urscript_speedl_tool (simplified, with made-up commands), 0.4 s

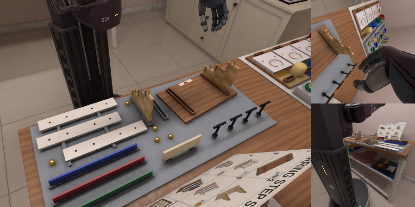R 192 286 619, 15 84 -52, 85 15 50, 24, tips 12 21 104, 18 57 105, 3 58 105, -10 58 102, -24 60 92. Base. Camera 1399, 5 72 69, 100 -8 0

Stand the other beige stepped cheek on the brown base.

speedl(in_tool([0.088, -0.178, 0.131, -0.01, 0.03, 0.02]), a=5)
rq_move(180)
set_thumb([0.000, 0.000, 0.000])
set_index([0.000, 0.000, 0.000])
set_middle([0.000, 0.000, 0.000])
set_ring([0.000, 0.000, 0.000])
set_little([0.000, 0.000, 0.000])
set_base([0.000, 0.000, 0.000])
